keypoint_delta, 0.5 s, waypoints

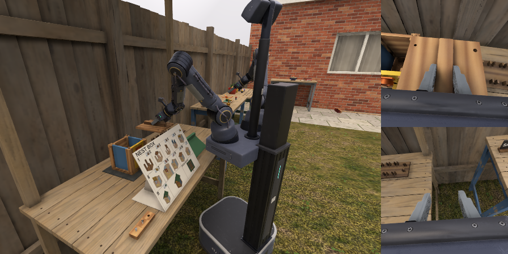R 370 272 1685, -69 64 34, 44 0 90, 50. L -232 384 1109, -71 63 31, 40 0 92, 29. Base. Camera 641, 0 35 94, 100 0 0

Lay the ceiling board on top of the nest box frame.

R500500500 L381515405489501473512501527 B500500500
